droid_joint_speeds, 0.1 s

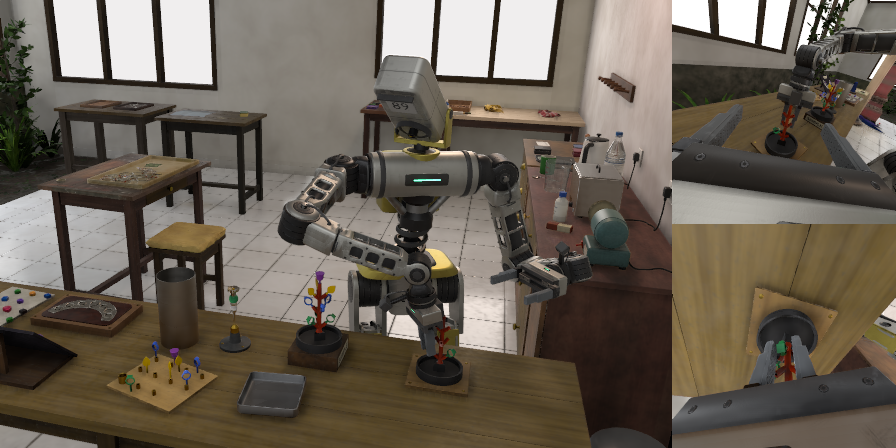R joints 82 31 -105 103 -97 63 -24, 402 -57 885, -1 19 -98, -99 -13 -2, 23. L joints -4 18 13 116 -80 80 -64, 380 145 1017, 29 -95 -9, -96 -30 0, 110. Torso joints 462. Base. Camera 1675 -481 1649, -93 14 -33, 14 99 2

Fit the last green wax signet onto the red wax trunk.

[0.00, 0.00, 0.00, 0.00, 0.00, 0.00, 0.00, 0.79, 0.00, 0.00, 0.00, 0.00, 0.00, 0.00, 0.00, 0.00, 0.000, 0.000, 0.000, 0.00]
